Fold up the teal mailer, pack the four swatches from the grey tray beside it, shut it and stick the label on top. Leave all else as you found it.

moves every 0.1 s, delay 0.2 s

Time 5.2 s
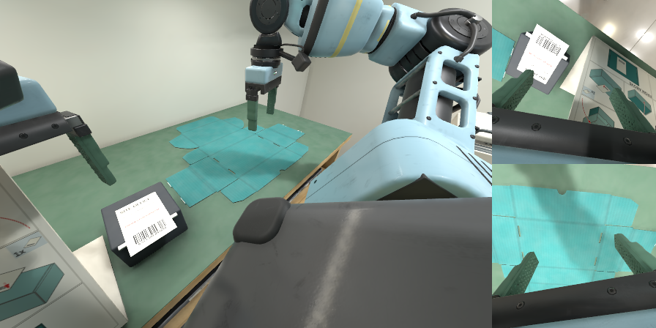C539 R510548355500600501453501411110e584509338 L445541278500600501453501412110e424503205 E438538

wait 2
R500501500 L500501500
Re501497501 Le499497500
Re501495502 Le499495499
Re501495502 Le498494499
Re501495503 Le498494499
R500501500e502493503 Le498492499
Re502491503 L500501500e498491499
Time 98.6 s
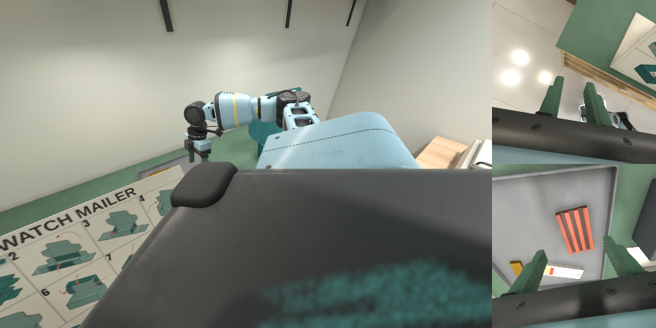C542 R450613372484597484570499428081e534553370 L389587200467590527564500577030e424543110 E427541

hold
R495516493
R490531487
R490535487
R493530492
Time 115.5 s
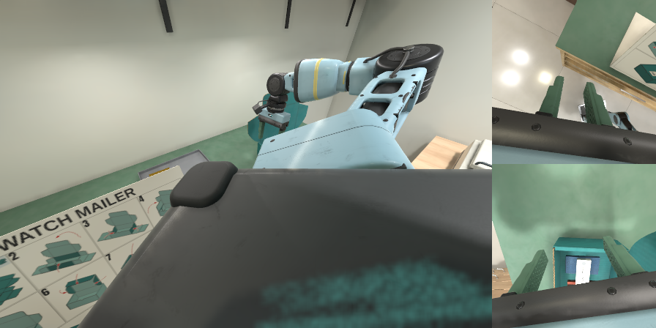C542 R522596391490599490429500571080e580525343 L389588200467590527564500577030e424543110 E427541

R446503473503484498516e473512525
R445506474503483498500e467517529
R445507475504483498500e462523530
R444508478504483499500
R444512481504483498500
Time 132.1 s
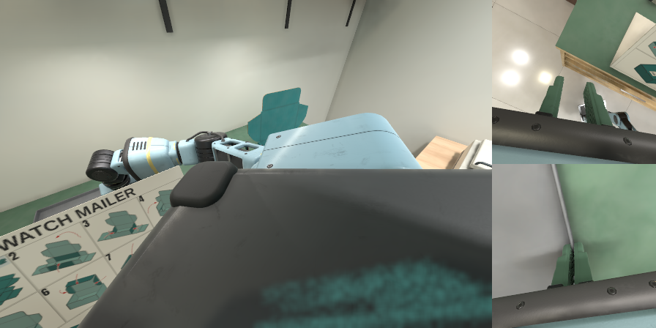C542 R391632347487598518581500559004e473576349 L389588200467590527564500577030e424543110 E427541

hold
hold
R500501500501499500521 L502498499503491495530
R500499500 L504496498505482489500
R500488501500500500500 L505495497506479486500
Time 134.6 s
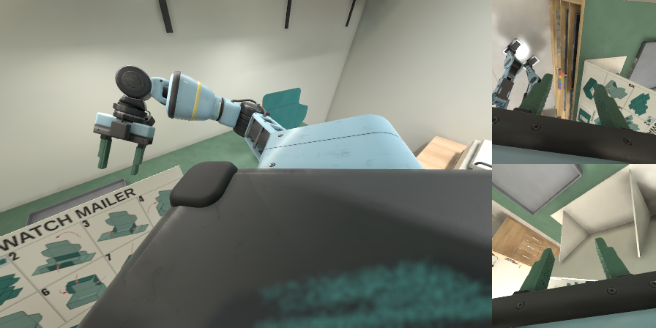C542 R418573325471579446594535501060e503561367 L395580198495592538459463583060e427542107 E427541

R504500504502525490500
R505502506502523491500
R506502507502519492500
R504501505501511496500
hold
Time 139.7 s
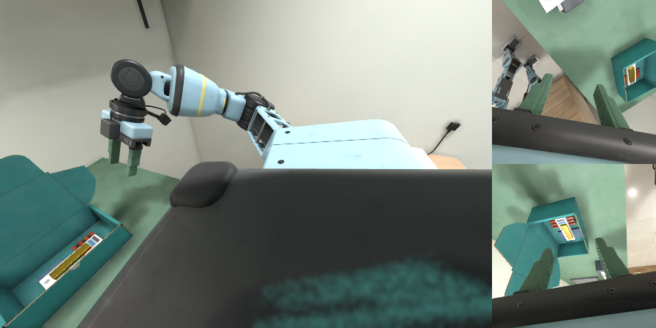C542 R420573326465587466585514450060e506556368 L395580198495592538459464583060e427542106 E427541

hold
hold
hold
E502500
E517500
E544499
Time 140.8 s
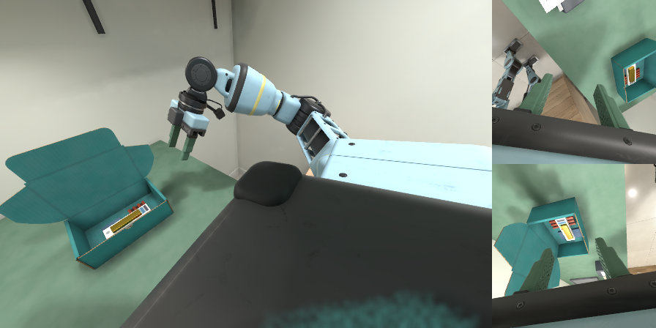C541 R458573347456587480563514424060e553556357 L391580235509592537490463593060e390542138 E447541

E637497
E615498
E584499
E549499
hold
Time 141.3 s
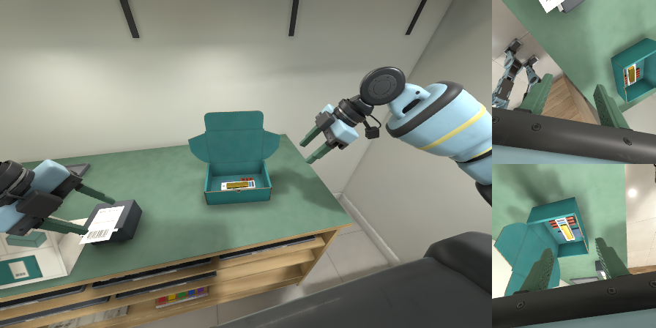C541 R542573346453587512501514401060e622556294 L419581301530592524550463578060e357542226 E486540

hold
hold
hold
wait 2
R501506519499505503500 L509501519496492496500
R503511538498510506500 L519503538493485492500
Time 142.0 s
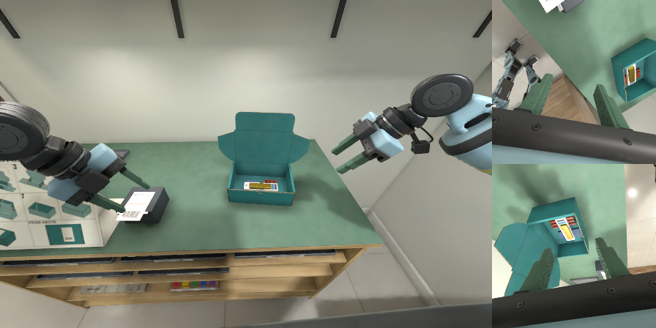C541 R561573337456587520484514402060e631556272 L432581313534592518563463569060e359542250 E496540

R504516548498513508500 L525504550491481490500
R504516548498513508500 L525503551491480490500e525499540
R503514547498513508500 L525503550491480490500e527499538
R503513546499513508500 L525502550491480490500e529501536
R503514546499513508500 L525503552491479490500e531503534
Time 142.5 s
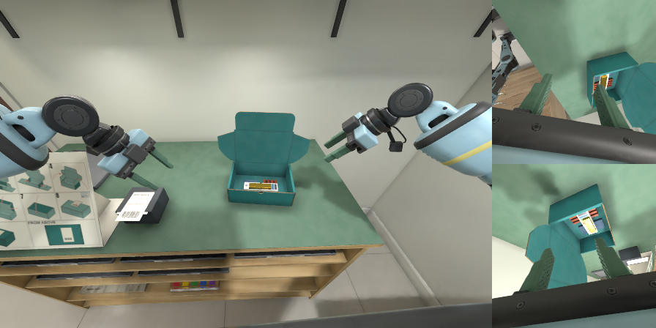C541 R563579355450583525466508406060e626560278 L442582332542589516538467586060e368542266 E496540

R504514542499512507500 L525503552491479489500e533505533
R502508526499508504500 L525503552491480489500e536506531
R501502509 L525502552491480490500e540506530
L525501551492479490500e544505528
L523503548492480490500e545506525
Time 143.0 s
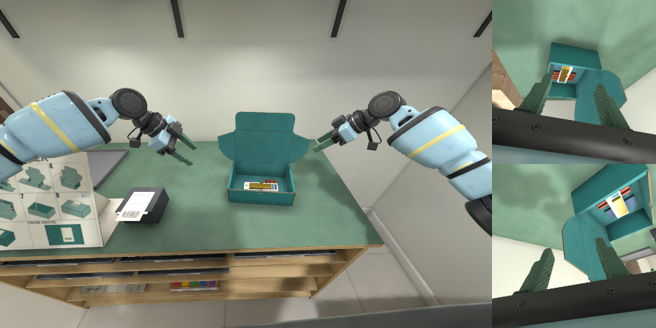C541 R564585376446577533447500415060e617564287 L457584362554583517494483598060e386544285 E496540

L519501542493483492500
L515502534494487494500
L509500519498492496500
L503500506
hold
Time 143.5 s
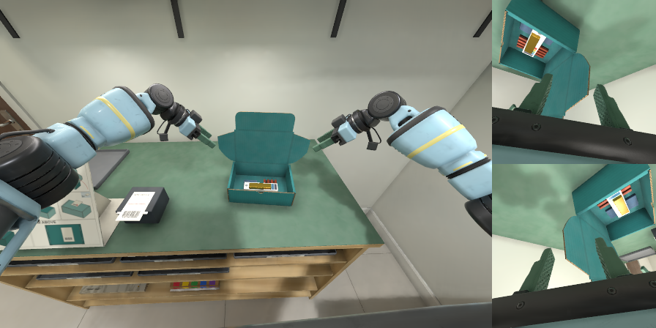C541 R564585376446577534447500415060e617564287 L468584384560577523464500593060e410547297 E496540

L499499500
hold
hold
R493510505 L508510504
R485520510 L515520508
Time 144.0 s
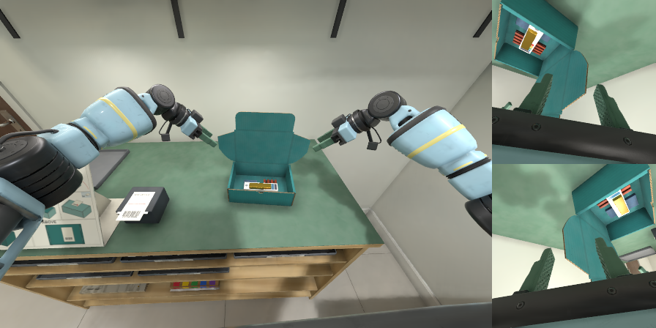C541 R564585377446577534447500415060e617564288 L468585385560576524462500593060e412547298 E496540

R482527512 L520526511
R484523510500500500460 L518522510500500500460
R489513502500501500460 L511513502500499500460
R495504493501502500460 L503504493500498500460
R499499489501502500460 L498500490500497500460
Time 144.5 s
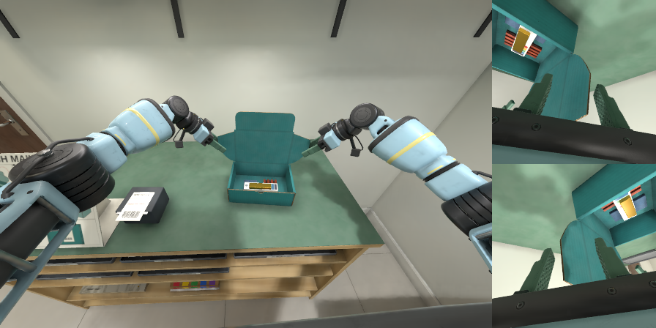C541 R557595381446577533447500415052e611568291 L476595388560577524462500593053e423552300 E496540

R498500490500502500470 L500500489500498500468
R499501495
R502502499 L498501499
L496501501
hold
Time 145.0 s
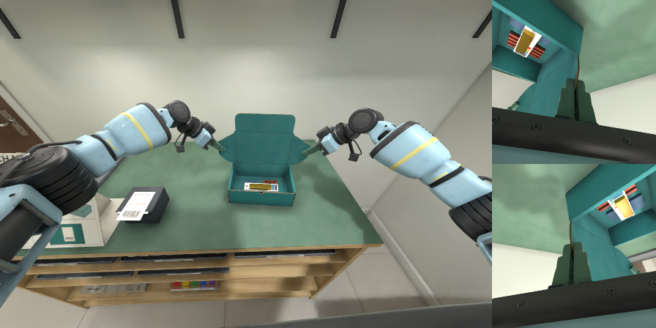C540 R555595377446577536445500416003e614569289 L477595385559576526460500592003e415553299 E496540

hold
R502502498500510500500e509497493 L498501498501491501500e484493496
R500502495501517499500 L500502494501483501500
R498502493502520499500 L501502492501480500500
R497502493501520500500 L502502492501481500500
R496502494501520500500 L502502492501481500500e490478495
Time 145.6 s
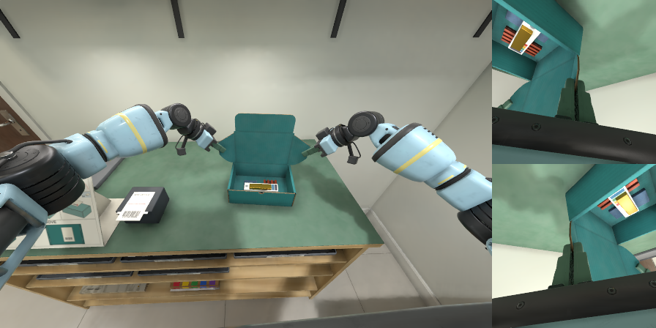C541 R555595376449576540439500421003e617568286 L478595384557576531453499588002e409551297 E496540

R496503494501520500500 L503502492501481500500e496475497
R495503494502519500500 L504503493502481500500e501477498
R495503494502519500500 L504503493502481499500e505480500
R494503495502519500500 L505503493501482499500
R493503496502519500500 L506503494501482499500
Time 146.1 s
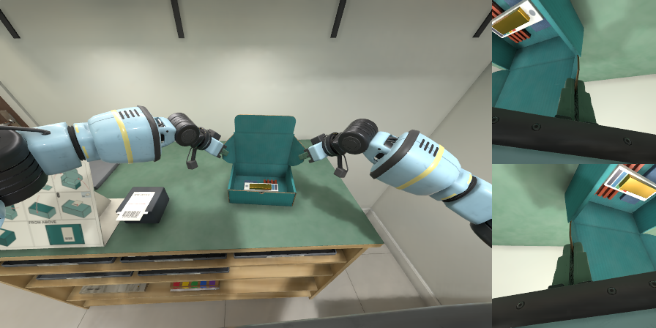C540 R551595372467573560414503449003e620569283 L481595379542573554423497564002e405540295 E496540

R493504497502520501500 L507503494502481499500
R493504497503519501500 L507504494502481498500
R493504497503518501500 L507504495503482498500
R492504497504519501500 L508504495503483498500e518504506
R492505496506518501500 L508505495505483497500e519505506
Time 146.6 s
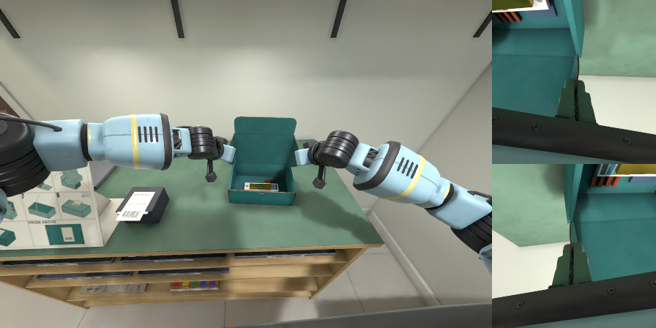C540 R547596369488569572402502482002e615574286 L484596375523568569406497534002e410537297 E496540

R493507496508516501500 L508507494507484497500
R494509495510514501500 L507509493510487496500
R495510494512511501500e489514500 L505510492512490496500
R497512493514507500500e496514495 L503512492514494497500
R498514492515503499500e499516492 L502514491515497498500
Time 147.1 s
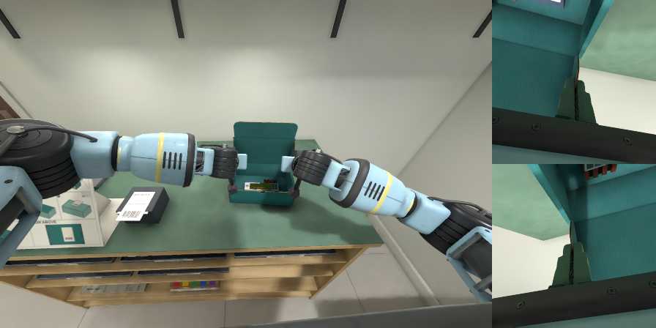C540 R542599367509557581401498513002e606582290 L488599372504557582400501504002e418542300 E496540

R500515491516500497500e503516489 L500515491516500499500
R501515492516498495500 L498515492516503500500
R503515494515496494500 L497515494516505502500e499519499
R503514495514494493500 L496515494514506503500e500516498
R502509496508496495500 L498510496508504502500
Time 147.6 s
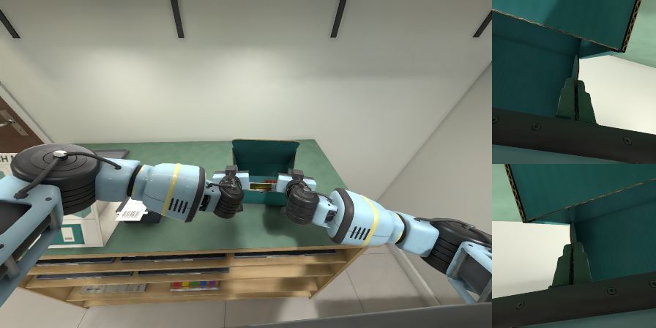C540 R541605363513529595401494516002e606590284 L488605368503529596400504501002e420554300 E496540

hold
hold
R500501501499501499520
hold
hold
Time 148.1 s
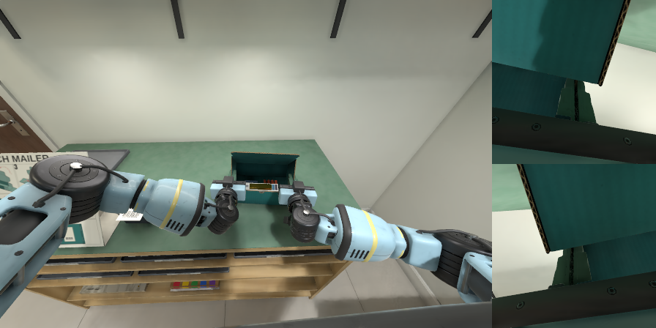C540 R542609361509515599400498509002e609592281 L487609367507515599400501507002e420558300 E496540

R500499500499500500500
R500499497
R499498486
R499495475499499499518
R505489475495495495500
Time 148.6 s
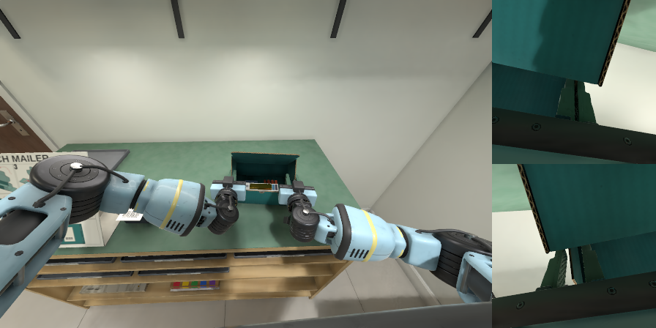C541 R542609361509516598400499510022e609592281 L487609367507514599400501507002e420558300 E496540

R514484482490489491500
R521481491486484488500
R524480496483482486517
R523477499482481485500
R519477501483482486520
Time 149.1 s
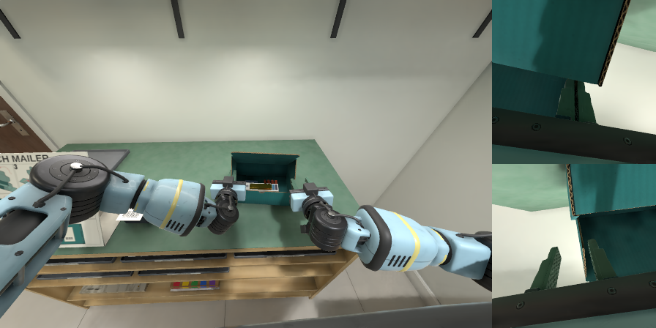C540 R547603350498528596401511494040e621583275 L487609367507514599400501507002e420558300 E496540

R512475505483482486500
R506473508483483487500
R500470511484483487500e496469514
R495468514483482486500
R492465516482481485500
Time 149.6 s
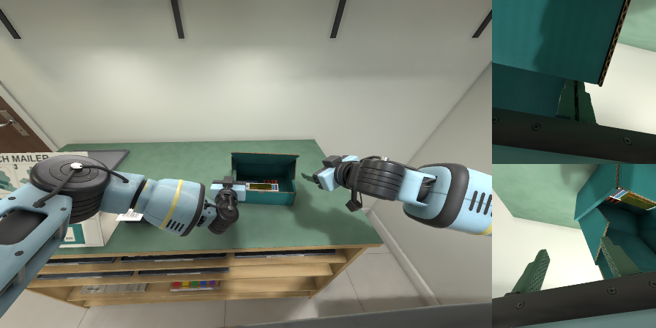C540 R555590352480560578415529456074e632560270 L487609367507515599400501507002e420558300 E496540

R491463517482480485500
R487466516481480484500
R481473514481480484500
R472485510483481486500
R465500507486484488500
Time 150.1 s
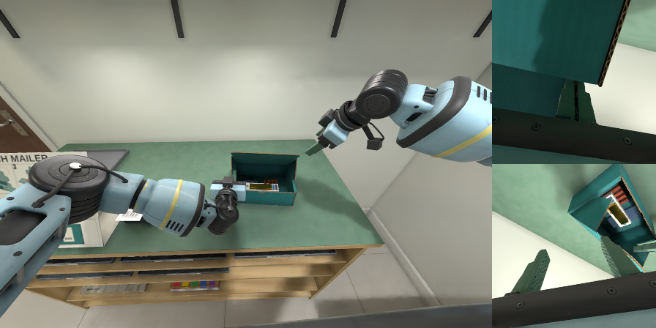C540 R552571360479586546446528421074e619545287 L487609366507514599400501507002e420558300 E496540

R461510505489487489500
R459512504490488490500
R459512504490488490500e443492519
R459512504489488490500
R468509503492491492500
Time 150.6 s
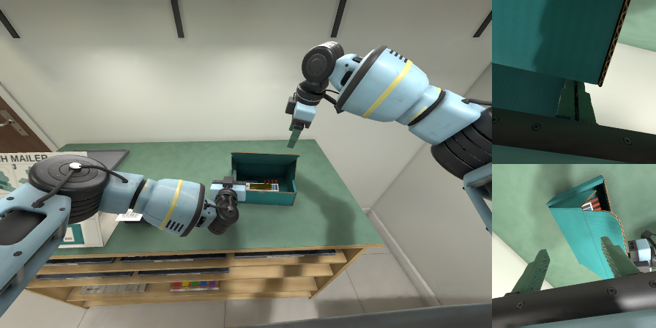C540 R533571364490598516478514403074e591538304 L487609366507514599400501507002e420558300 E496540

R484507501496496496500
hold
hold
hold
hold
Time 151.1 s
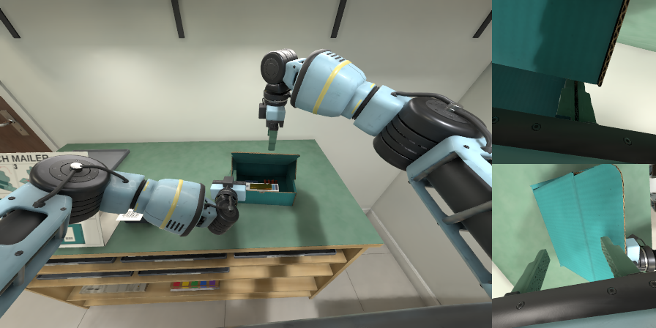C541 R520575365500600503492503400074e571536309 L487609367507514599400501507002e420558300 E496540

R501506495500499500500
R502513489
R502518487
R501519489500500500503
R500522492500500500503
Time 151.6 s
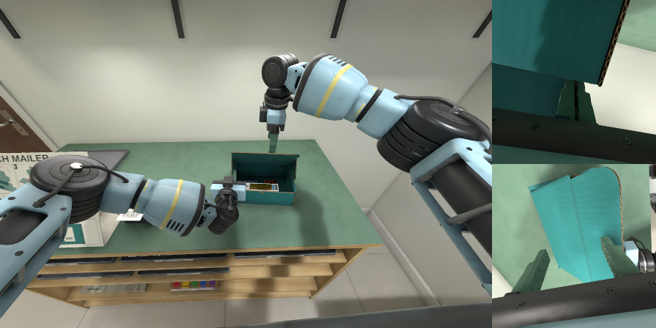C541 R520578363500600503492503400074e574538308 L487609367507515599400501507002e420558300 E496540

R500525496
R501525501
R501524505
R501521509
R501518510501500499500e496505501
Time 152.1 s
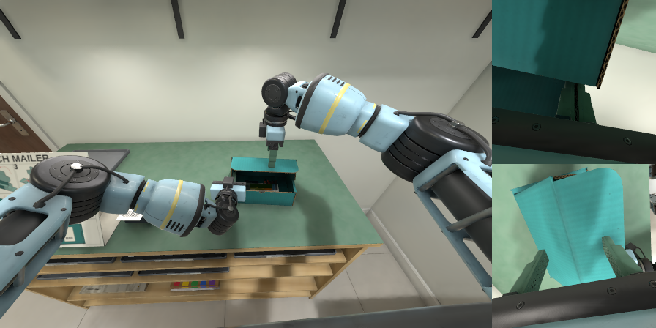C540 R520588359500600503492503400078e578544309 L487610367507515599400501507002e420559300 E496540

R501514510501500499497e495502501
R501512510502500499481
R501509507507500500500
R500505504512500500487
R500504502513500499500
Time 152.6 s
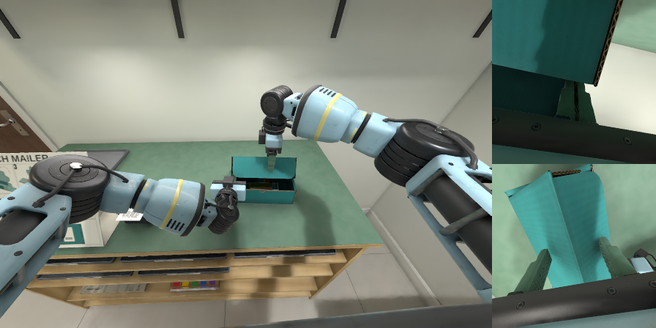C540 R521595363501600502493502400062e576547309 L487609367506516598400500506002e420558300 E496540

R500504504512500499490
R501504505511500499493
R500504504509500499500 L501500499500501499516
hold
hold
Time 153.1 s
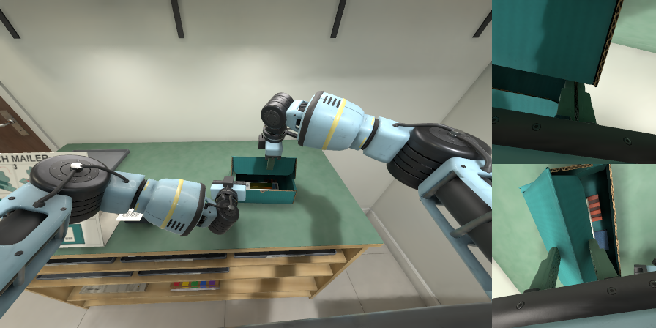C540 R521597364501597523493523403043e583547307 L487609367506516599400500506002e420558300 E496540

hold
L499501499
L498500489
L497499479
R501502501501500500500 L493498476e491497498
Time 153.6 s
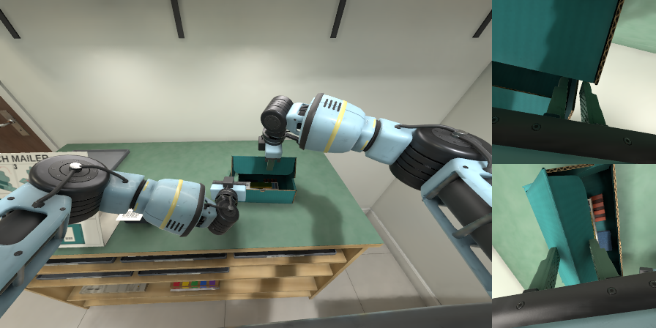C540 R521597365502596527493527404043e583548307 L487609366507516598400501507018e420558300 E496540

R501503500503500500500 L487498479e487495497
R501506498506501499500 L478494487e479492495
R500510496509501499500 L470491494e473489493
R500514494513500499500 L468489498e468490490
R500517492516500498500 L468489498e464498486
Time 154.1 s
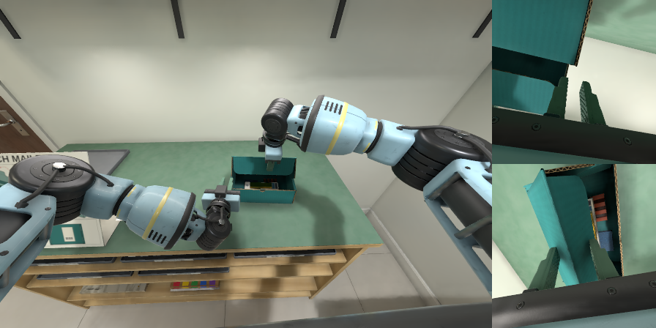C540 R521598364502595532493532405044e585548307 L481608356507516598400501507018e413557298 E496540

R500519493518500498500 L468489498
R500519494518500499500 L471490499
R500517495515500499500e504509498 L482493500
R500515496512500499500
R500509498507500499500
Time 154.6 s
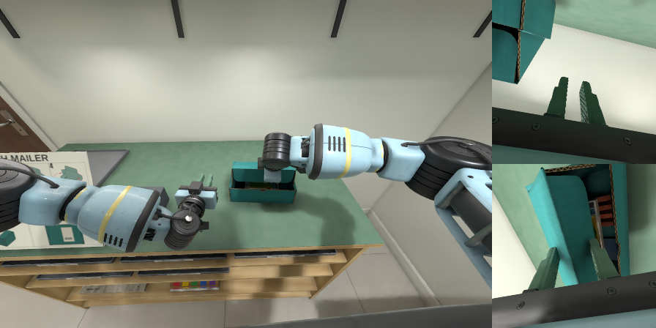C540 R520605360505581558494558419044e591553305 L464601354507516598400501507018e395552291 E496540

R500504500502500500500
hold
hold
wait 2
L499501500
hold
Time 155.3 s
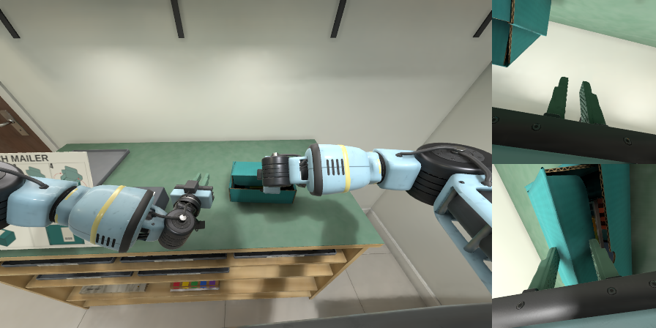C540 R520609359505574567494567426044e591555305 L463601354507516599400501507018e393552290 E496540

hold
hold
R500500499492500501503 L500500501
R500500497484500501512
R500500495480500501500
R499501493480500502516
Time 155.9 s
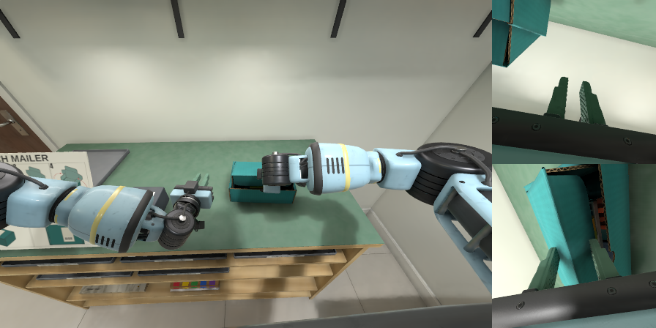C540 R520609359505577564494564423045e591554305 L462601354507516599400501507018e393552290 E496540

R499502491480500502500
R499500489480500502524
R499501486480500501500
R499502486481500501513
R499506487483500501500e492501502
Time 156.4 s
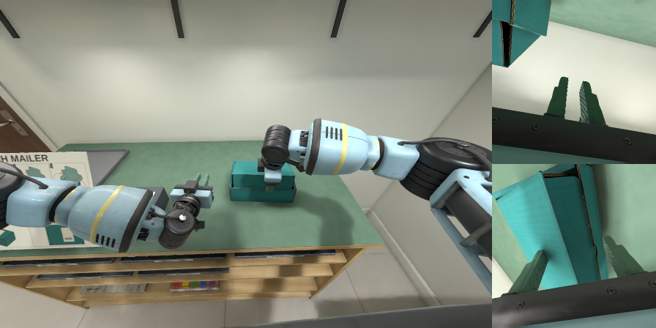C541 R520609354502595532493532405087e589553305 L462601354507516599400501507018e393552290 E496540

R499510490486500501500
R500513494492500501500
R500516496
R500516498
R500516499
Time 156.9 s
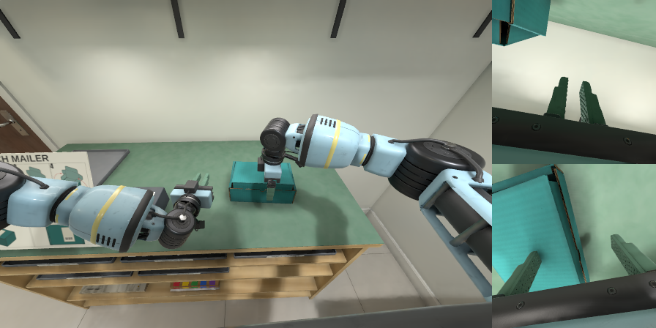C541 R520612349500600506493506400101e585554306 L462601354507516598400501507018e393552290 E496540

R500511500
hold
hold
hold
R500487500 L485488497498498493522
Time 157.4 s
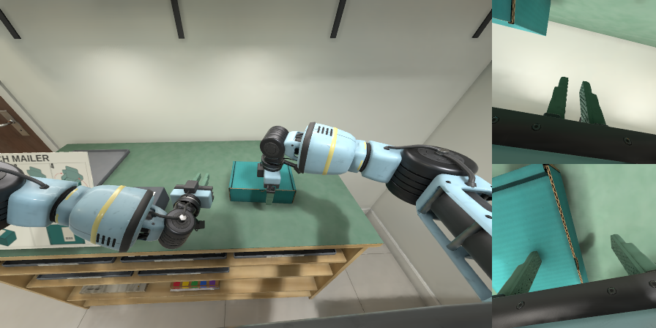C540 R519617349500600507493507400101e585557307 L462601354507515599400501507018e393552290 E496540

R502471501498500501460 L470476493496496486500e466486477
R513463509500497507460 L462469488495496483500e459481468
R526470517502494515460 L461470484495496482500e457484461
R530482521503494521460 L461471479495497483500e455487451
R526492523505494524460 L460472476495499485500e456489442
